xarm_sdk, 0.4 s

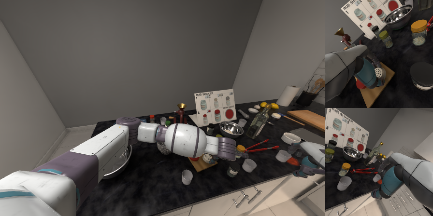R 605 -398 1117, 34 -11 -94, 93 -14 35, 73, tips 21 11 154, 30 105 155, 6 104 155. L 637 -86 947, 0 1 -100, -96 -29 0, 39, tips 22 -27 153, 30 -84 154, 5 -89 155. Base. Camera 136 33 1555, 80 31 -51, 37 -93 0
right.set_servo_cartesian([604.7, -398.3, 1116.9, 159.5, 3.3, 80.4])
right.set_gripper_position(521)
right.move_thumb(21.1, 11.3, 153.8)
right.move_index(29.6, 104.8, 154.8)
right.move_middle(5.7, 104.5, 154.9)
left.set_servo_cartesian([636.8, -86.1, 947.0, -179.8, 0.4, -73.0])
left.set_gripper_position(282)
left.move_thumb(21.7, -26.7, 153.1)
left.move_index(30.1, -84.1, 154.3)
left.move_middle(5.5, -89.0, 155.0)
base.move(0.0, 0.0, 0.0)

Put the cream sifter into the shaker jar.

right.set_servo_cartesian([604.7, -398.2, 1116.9, 159.5, 3.3, 80.4])
right.set_gripper_position(524)
right.move_thumb(21.2, 11.0, 153.8)
right.move_index(29.5, 105.0, 154.8)
right.move_middle(5.7, 104.6, 155.0)
left.set_servo_cartesian([636.8, -85.9, 979.0, -179.8, 0.3, -73.0])
left.set_gripper_position(174)
left.move_thumb(21.6, -38.0, 151.0)
left.move_index(29.3, -78.2, 153.3)
left.move_middle(5.8, -82.1, 153.3)
base.move(-0.1, -0.1, 0.0)
